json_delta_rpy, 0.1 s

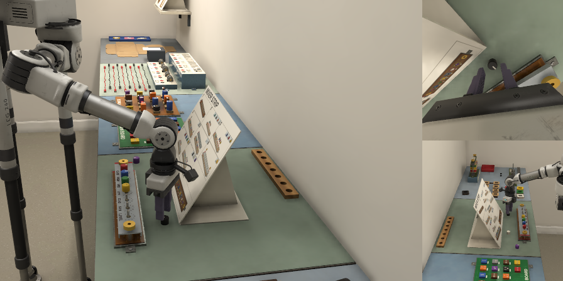R 706 -259 36, -1 1 -100, 2 -100 -1, 35. Base. Camera 1119 -1194 670, -27 88 -39, 95 31 4

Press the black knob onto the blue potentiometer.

{"arm": {"position": {"x": 0.3, "y": -0.2, "z": -6.1}}}
